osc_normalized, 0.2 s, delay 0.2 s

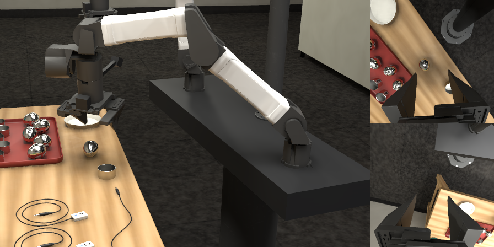R 285 -423 193, -1 -2 -100, -4 100 -1, 75. L 458 48 95, -6 -17 -98, -77 64 -6, 75. Camera 819 1412 622, -37 -86 -35, -92 38 3

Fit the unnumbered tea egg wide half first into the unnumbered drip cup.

[0.000, 0.000, 0.000, 0.000, 0.000, 0.000, -1.00, 0.017, -0.014, -0.063, -0.005, 0.010, 0.076, -1.00]
